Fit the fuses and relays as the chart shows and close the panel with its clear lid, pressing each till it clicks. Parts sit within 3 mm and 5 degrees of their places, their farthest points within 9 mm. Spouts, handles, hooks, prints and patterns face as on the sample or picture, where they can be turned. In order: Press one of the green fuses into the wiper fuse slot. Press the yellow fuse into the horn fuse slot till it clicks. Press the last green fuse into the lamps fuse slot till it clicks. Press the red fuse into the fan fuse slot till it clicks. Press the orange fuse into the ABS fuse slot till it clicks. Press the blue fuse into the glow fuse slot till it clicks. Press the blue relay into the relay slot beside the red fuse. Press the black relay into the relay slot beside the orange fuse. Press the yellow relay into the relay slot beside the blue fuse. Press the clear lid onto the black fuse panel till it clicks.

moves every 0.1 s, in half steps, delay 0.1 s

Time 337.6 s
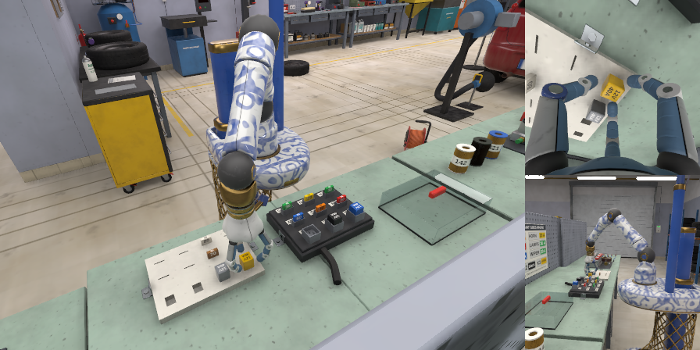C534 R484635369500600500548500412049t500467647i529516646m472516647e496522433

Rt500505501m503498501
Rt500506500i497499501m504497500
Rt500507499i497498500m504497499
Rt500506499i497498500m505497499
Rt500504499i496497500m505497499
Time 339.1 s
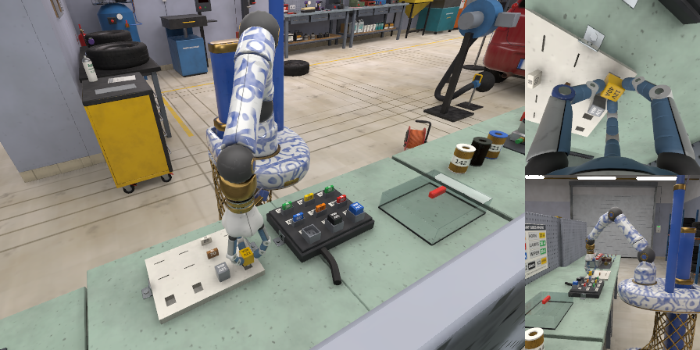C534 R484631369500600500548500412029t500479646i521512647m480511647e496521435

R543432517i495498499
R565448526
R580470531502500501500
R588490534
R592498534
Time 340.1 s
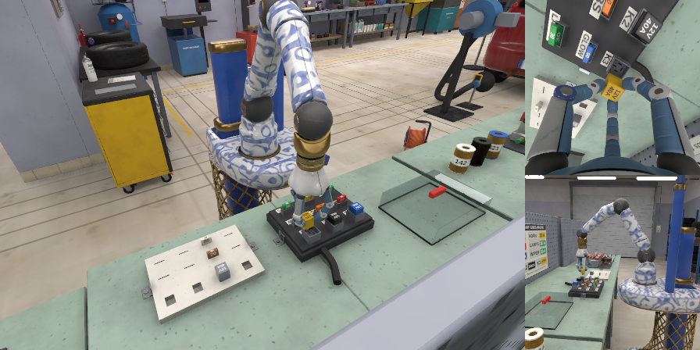C534 R524617385500600501548501412029t500480647i521513648m481511647e508511452

R513510506
hold
hold
hold
hold
R498504499498502499500
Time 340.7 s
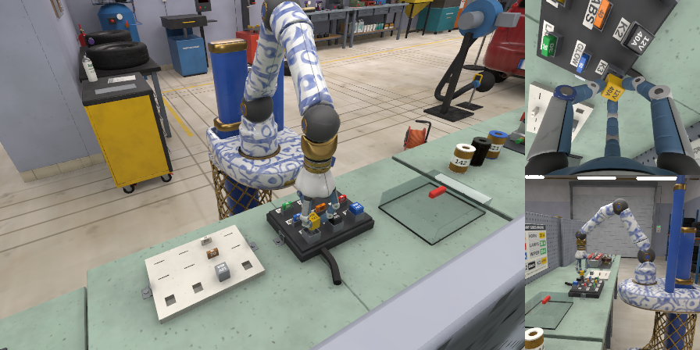C534 R526618386500600501548501412029t500480647i521513648m481511647e510512452

R497508501495502496500
R497514501
R497520501
R500522500
R500518500
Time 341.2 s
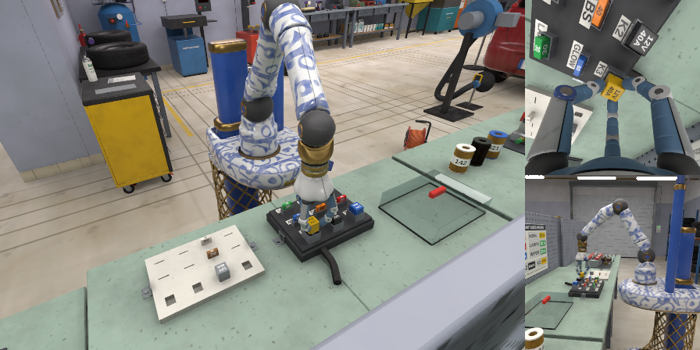C534 R526622386502600499547499412029t500480647i521513648m481511647e510512451

R500510500
R500504500
hold
hold
R499506502t500510496i485491493m513492494
R499512502t500520490i472483483m525485485
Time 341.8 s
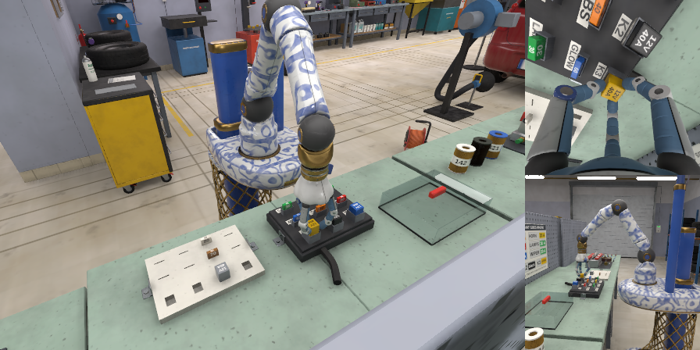C534 R526624386502600499547498412029t500480647i521513648m481511647e510513450

R499518502t500528483i464478472m534480474
R500522500500500500500t500527484i465479474m534481475
R500526500t500526485i466480475
R499530502m533482476
hold
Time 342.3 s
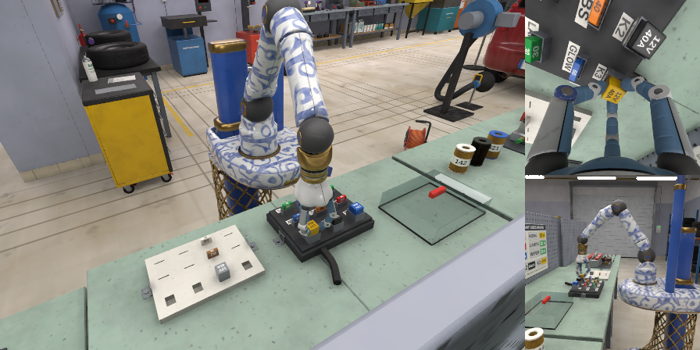C534 R526626386502600499547498412024t500483645i519511646m482510645e510513449

R500520500
hold
hold
R500510500t500513494i481489491m518490491
R500502500t500501500i499500500m501500500
R500502500t500499500i501500500m499500500
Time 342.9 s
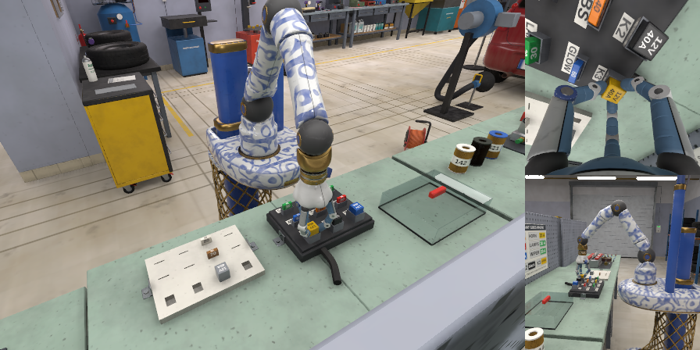C534 R526627386502600499547498412025t500482645i519511646m482510645e510513449

R500502500t500499500i501500500m499500500
Rt500498499i501500499m499500499
R501498498t500498500i501501500m499501500
R501480498501500503500t500489500i507505500m493505500
R505464493503500503500t500488501i508506500m492506501
R517474470503498503500i507504500m494504501
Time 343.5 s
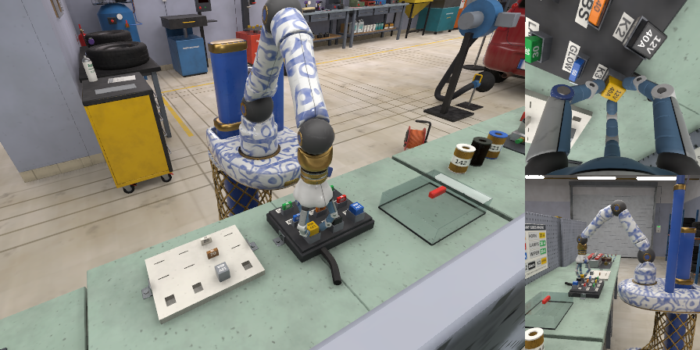C534 R526625386501600499547499412033t500477645i523513646m478512646e510513449

R526494450t500496501i502501501
R520508465
R507516490i499499500
R500522500
R501532498
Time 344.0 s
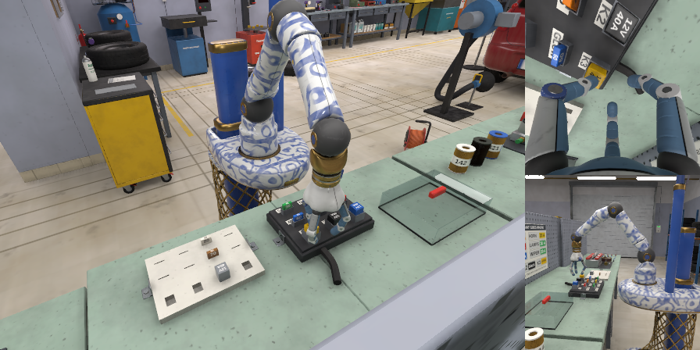C534 R530623379500600501548501412048t500469646i529517647m472516647e513517445

R501534498t500498502
hold
Rt500496504
hold
R502528496i498499500m502499500
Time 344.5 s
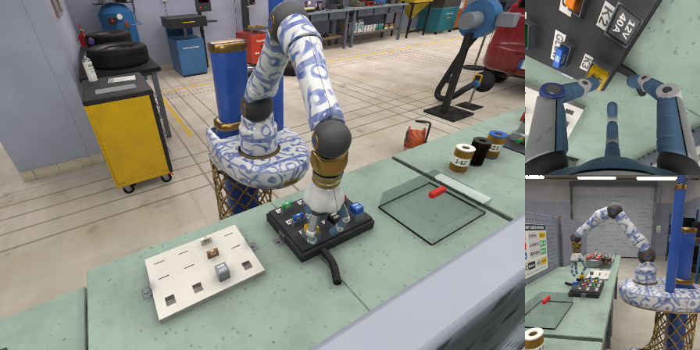C534 R530623379498600503548503412047t500470644i528516646m472516647e514518444

R502514496t500500503i496498500m504498500
R502498496
R503484499t500502501
R509470504t500503499i496498499m504498499
R535462515t500511496i486492495m514492494
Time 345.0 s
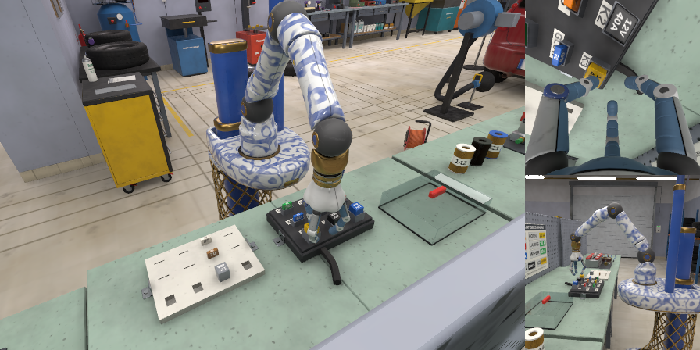C534 R530622379499600502548502412042t500470647i525514646m476514647e513517445

R562466527t500502500i499500500m500500501
R581480535t500504499i495497498m505497498
R588492539t500496502i507504503m493504503e536500522
R591500538
R592502538
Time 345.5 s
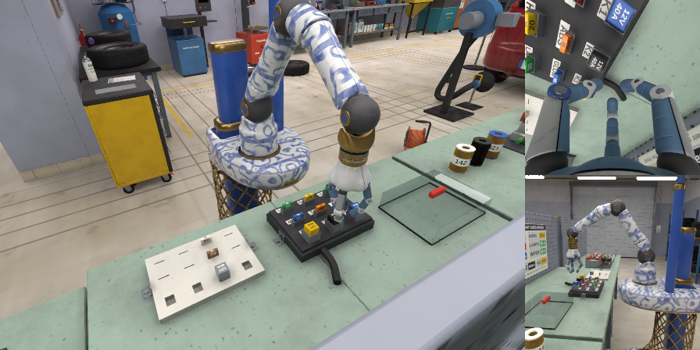C534 R547615386500600501548501412029t500476645i519511645m482511645e518514452

R590500539
R592500540
R593500541
R591500538
R591500538498500499500
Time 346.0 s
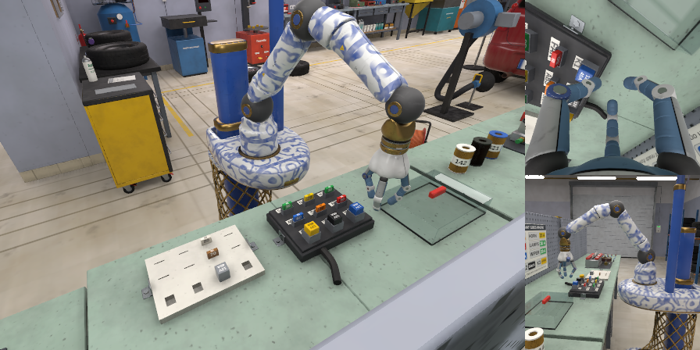C534 R573615398499600501548501412038t500473646i523514647m477513647e529517456

R592500538
R592502540
R590502539
R592500540
R592502538
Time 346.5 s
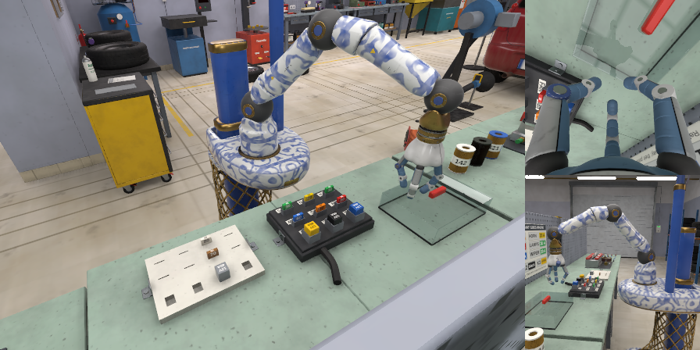C534 R599615409499600500547500412038t500473646i524514647m477513647e541524458

R585504535
R577508534
R555512524
R531516514
R513510506
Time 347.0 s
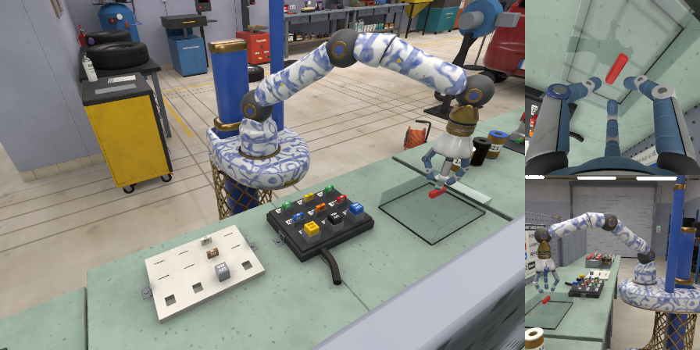C534 R619616418499600500548501412038t500473646i524514647m477513647e553536460

hold
hold
hold
hold
R503512499
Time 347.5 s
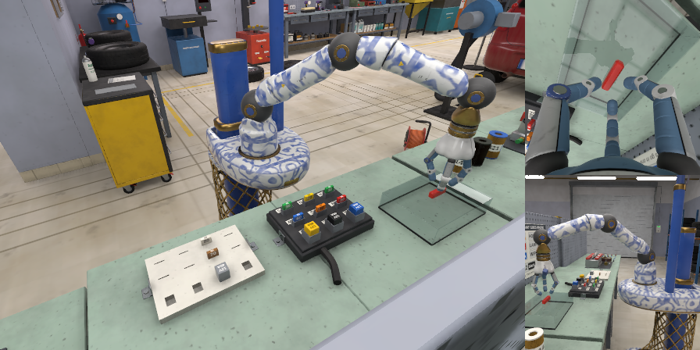C534 R622618419500600500548500412038t500473646i524514647m477513647e554537460

R506524501500498500500
R507530503501498498500
R503532503
R500528500
R500522500
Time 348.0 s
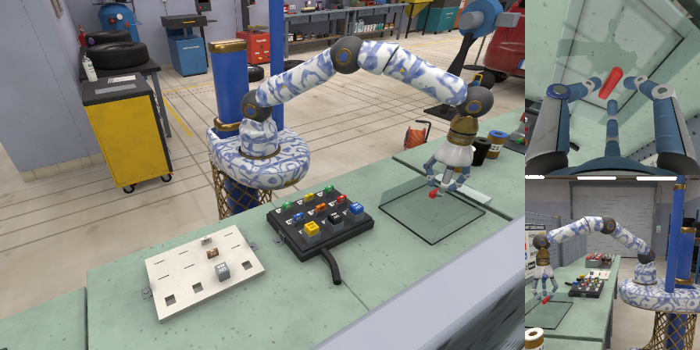C534 R623623419500600501548500412038t500473646i524514647m477513647e555540459

R500512500
hold
hold
Rt500508500i494497500m506497500
hold
Rt500508500i494496500m506497500
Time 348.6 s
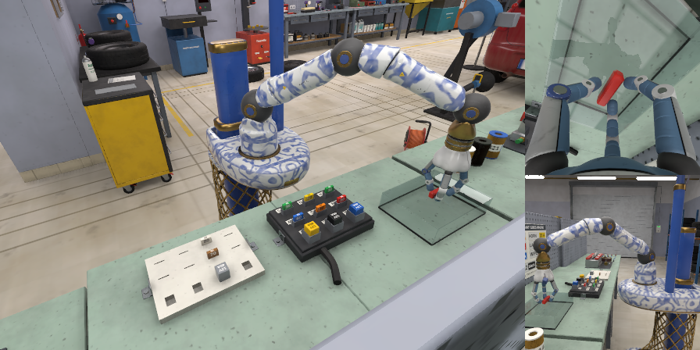C534 R623627419501600500548500412036t500474647i523513647m477513647e556541459

Rt500504500
Rt500505500m502499500
Rt500507499i499499500
Rt500509498i498499499
Rt500509497i497497498m502497499
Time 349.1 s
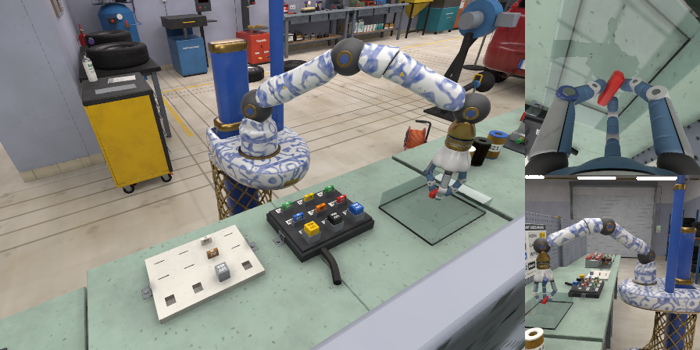C534 R623627419501600501548500412024t500482648i518511647m483511647e556541459

Rt500509496i496496498m502495498
Rt500507495i496493497m503493497
Rt500506495i495492497m503491497
Rt500505495i495490497m503490497
R500496500
R500480500
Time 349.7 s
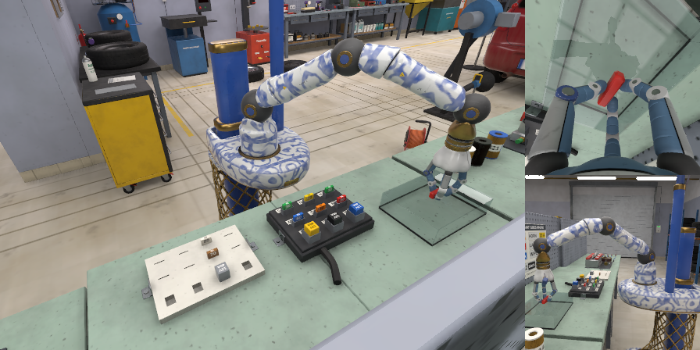C534 R623628419501600500548500412022t500482646i516509646m483509646e556541459

R497458501
R487430499
R473410497
R449414493
R426430489
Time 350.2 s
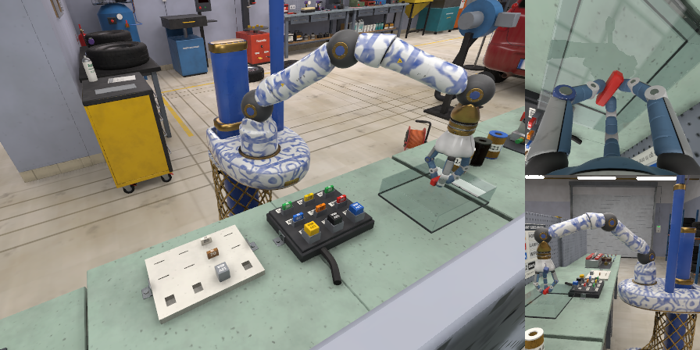C534 R621614419501600500548500412022t500480646i516508647m483507646e552534460

R407454488
R395474486
R392490488
R390496487
R391498485
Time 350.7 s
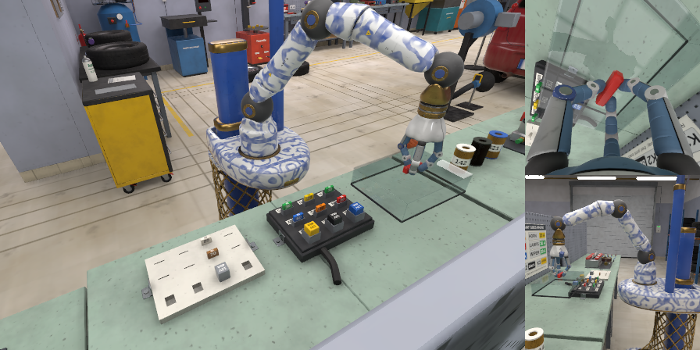C534 R595603415501600500548499412022t500480646i516508647m483507646e533516464

R391498485
R390498487501502503500
R390498487
R393498486
R393498486
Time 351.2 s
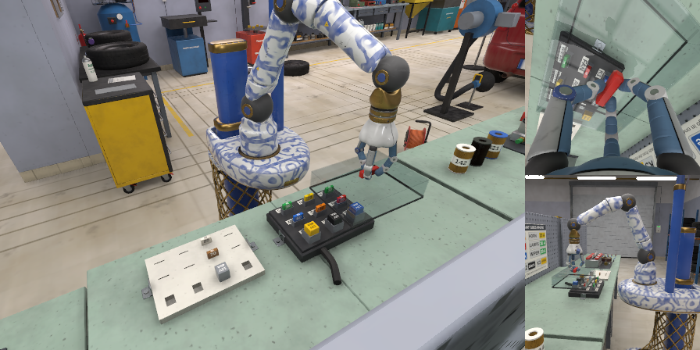C534 R565603411501600500548499412022t500480646i516508647m483507646e516507468

R399498486
R407500488
R431502489
R455502493
R477502497
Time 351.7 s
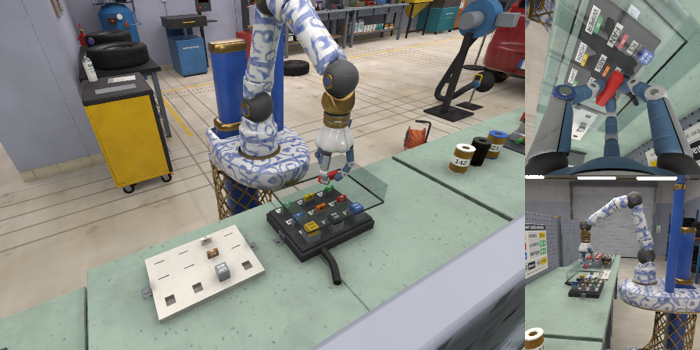C534 R539603408501600500548500412022t500480646i516508647m483507646e505503472

hold
hold
hold
R500514500498498499500
R500534500499494497500
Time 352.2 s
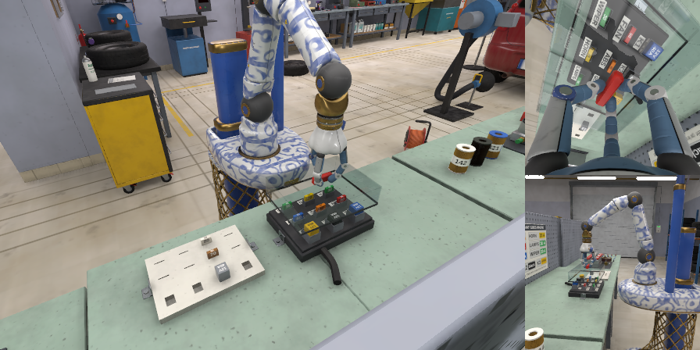C534 R536604407500600500548500412022t500480646i516508647m483507646e504503472

R500546500499496497500
R501550498499498497500
R500542500
R499530502
R499522502e514504493
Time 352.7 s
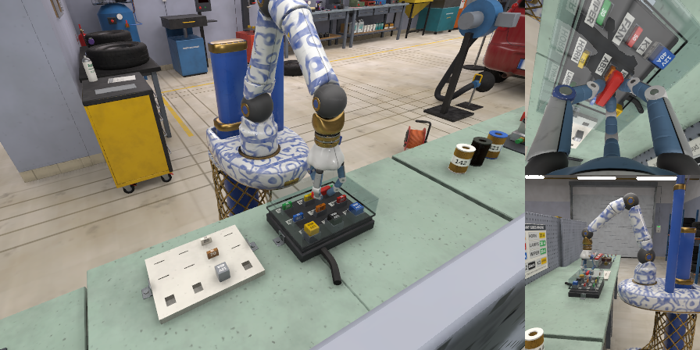C534 R536616407502600499550498414022t500480646i516508647m483507646e508505467

R500516500e513504495
R502508501
hold
hold
R500502500t500498501i497500500m500503501
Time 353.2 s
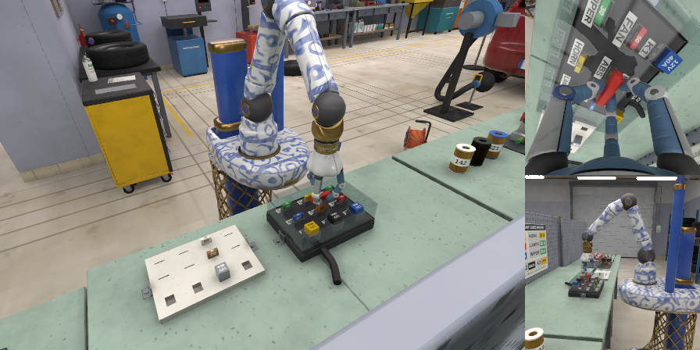C534 R536620407502600499550498414022t500480646i516508646m483507646e510506465

Ri495499500
R500504500
R500506500i495497500m500501500
R498514499i495496499
R498522499i495496499
R497530501i494496499
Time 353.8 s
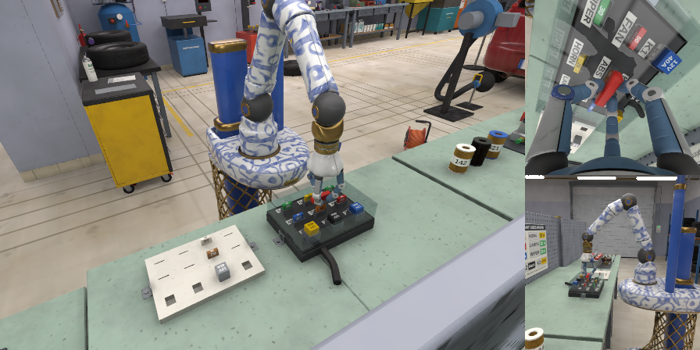C534 R536620407503600499550498414022t500478646i514508647m483509646e510506465

R497536501
R497538501t500499500
R498536499
R497524501i495497500
R497512501t500498501i497499500
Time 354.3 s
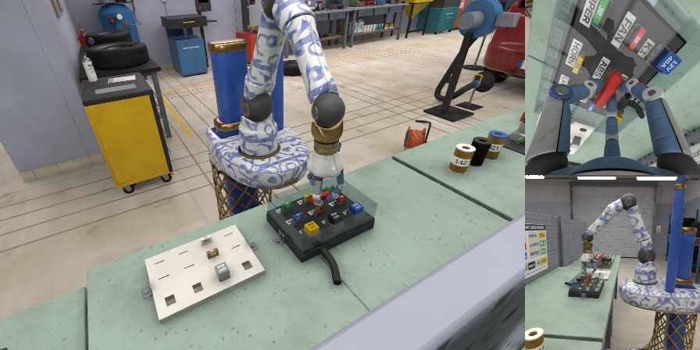C534 R536620407503600499550498414022t500477646i513507647m483508646e510506465

R497510501t500513495i481490489m518491491
R496510500499500502500t500527485i466481471m534482474
Rt500537475i459476453m541477458
Ri467476460m532479465
R498506499t500527484i473480473m526482476
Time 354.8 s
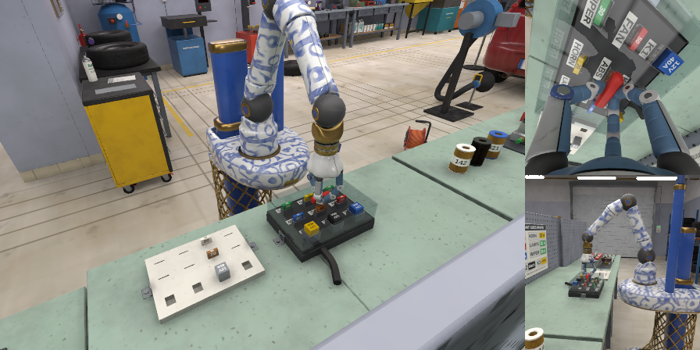C534 R536621407502600499550498414008t500481644i504506643m493506642e510506465

R498502499t500509496i490492493m509493494
R498500499t500499500i501500500m499500500
Rt500498500i501501500m498501500
Rt500498500i502501500m498501500
Rt500498500m498501500
R498498499t500493501i507503500m492503501
R498486499t500484502i522509502m481508503
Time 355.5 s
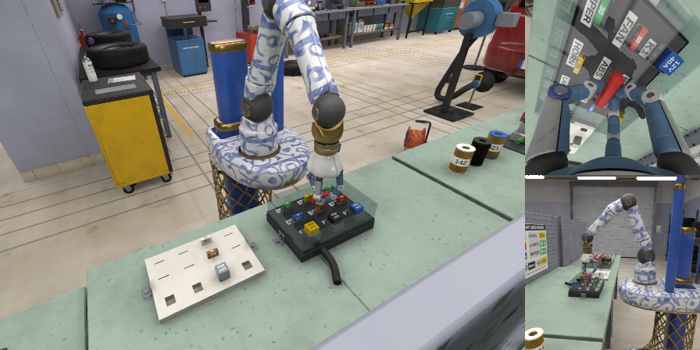C534 R536621407502600499550498414014t500478644i506509644m491508643e510506465

R500468500t500480502i529512502m478510503
R498446504t500487502i521509503
R496432509t500496501i510504501m491505501
R489430519t500502501
R485436528t500503500
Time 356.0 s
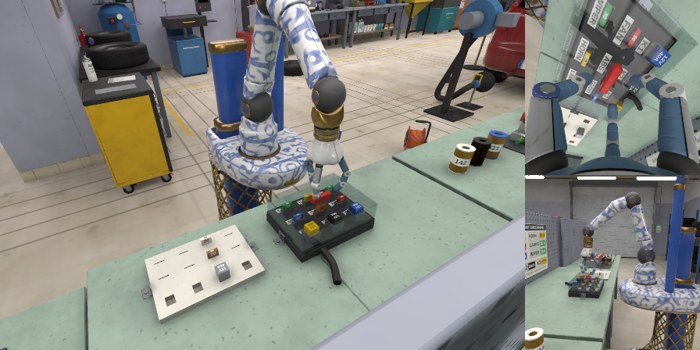C534 R535610408503600499550498414060t500459646i532519646m469518646e505503471

R486454527m499500501
R492472518
R497488507t500501500
R499496502
R500500500
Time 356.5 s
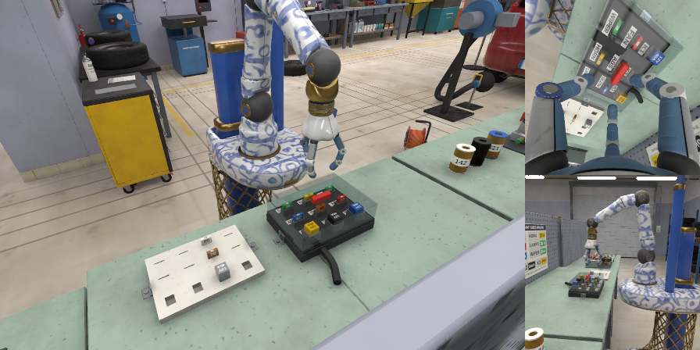C534 R533598414503600499550498414059t500462647i532519646m467519647e497500480

hold
hold
hold
hold
hold
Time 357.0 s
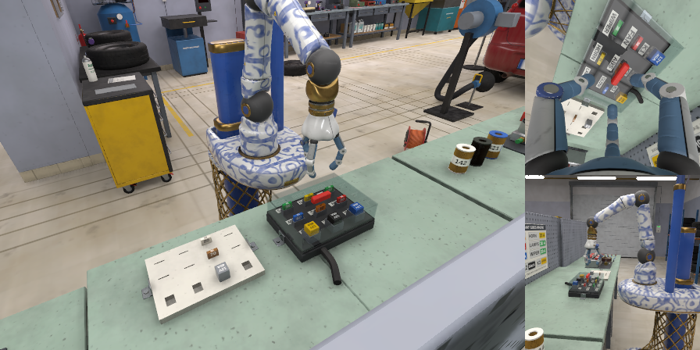C534 R533598414502600499550498414059t500463647i532519646m467519647e497500480

hold
hold
hold
hold
hold
